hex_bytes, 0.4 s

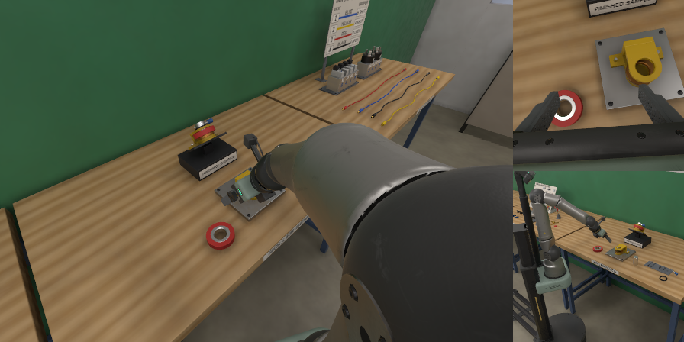R -35 460 432, -40 80 45, 77 3 64, 103. Base. Head -15 42. Camera 593, 0 67 74, 100 0 0

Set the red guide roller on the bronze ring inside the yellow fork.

69249288773C5238B60F9800800800800800
